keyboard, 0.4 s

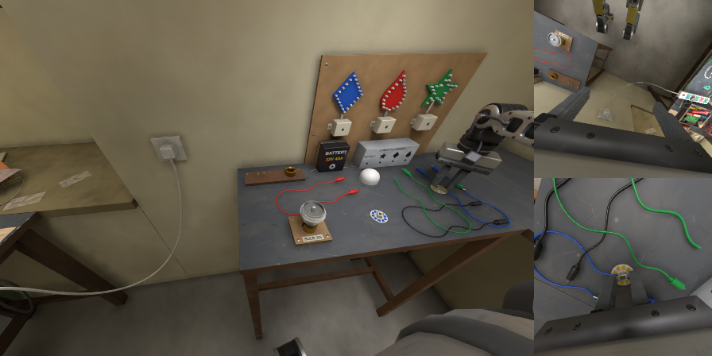R 545 368 411, 0 100 0, -84 0 55, 23. L -240 -43 191, 0 100 0, -94 0 -34, 110. Base. Head -20 40. Camera 1241, 0 64 77, 100 0 0

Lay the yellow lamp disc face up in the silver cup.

R> f5
